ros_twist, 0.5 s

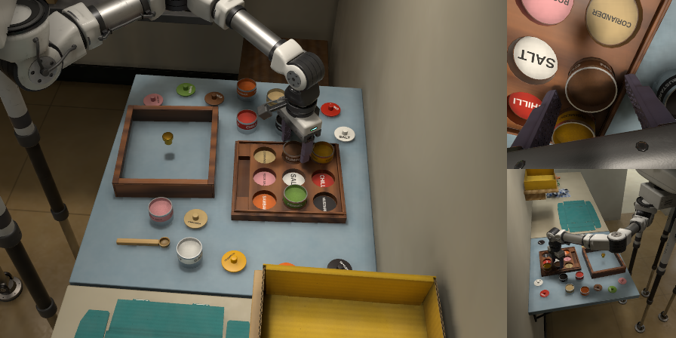R 792 -49 53, -1 -1 -100, -41 91 0, 70. Base. Camera 572 -955 1026, 9 65 -75, 99 -11 2

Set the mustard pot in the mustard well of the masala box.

twist: {linear: {x: -0.002, y: 0.151, z: 0.060}, angular: {x: 0.00, y: 0.00, z: 0.00}}
gripper: {position: 0.070}
cmd_vel: {linear: {x: 0.000, y: 0.000}, angular: {z: 0.000}}
